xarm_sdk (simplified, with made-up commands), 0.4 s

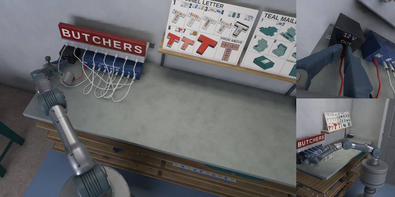R 819 405 42, 89 -25 -38, -19 -96 18, 10. Base. Camera -221 -193 1255, 57 1 -82, 12 -99 7
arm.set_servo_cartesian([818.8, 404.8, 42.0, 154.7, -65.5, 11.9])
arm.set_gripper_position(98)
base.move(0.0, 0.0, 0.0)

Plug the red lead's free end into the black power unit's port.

arm.set_servo_cartesian([828.6, 403.7, 42.8, 154.8, -65.6, 11.8])
arm.set_gripper_position(2)
base.move(0.1, 0.0, 0.0)
